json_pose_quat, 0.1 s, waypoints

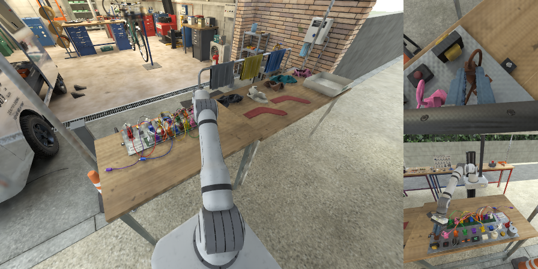R 824 -422 66, 49 -38 -79, -62 -79 0, 13. Base. Camera -7 106 708, 60 -39 -70, -54 -84 0
{"arm": {"position": [0.824, -0.422, 0.066], "rotation": [0.105, 0.894, -0.309, 0.309], "gripper": 0.013}, "base": [0.000, 0.000, 0.000]}

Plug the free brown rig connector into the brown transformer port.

{"arm": {"position": [0.823, -0.422, 0.039], "rotation": [0.104, 0.894, -0.309, 0.308], "gripper": 0.000}}
